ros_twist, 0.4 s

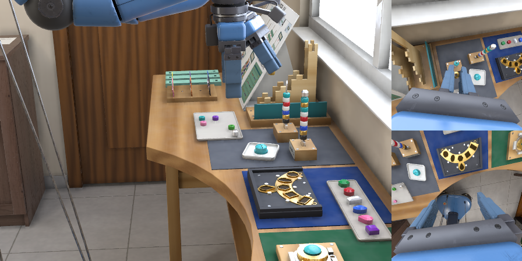R 566 -2 228, 1 1 -100, 28 -96 0, 94. L 600 320 182, 55 -5 -83, -9 -100 0, 16. Base. Camera 804 -1115 553, -25 90 -35, 97 26 -3

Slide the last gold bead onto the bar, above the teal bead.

right_twist: {linear: {x: 0.000, y: 0.000, z: 0.000}, angular: {x: 0.00, y: 0.00, z: 0.00}}
right_gripper: {position: 0.094}
left_twist: {linear: {x: 0.013, y: -0.002, z: 0.000}, angular: {x: 0.00, y: 0.00, z: 0.00}}
left_gripper: {position: 0.000}
cmd_vel: {linear: {x: 0.000, y: 0.000}, angular: {z: 0.000}}
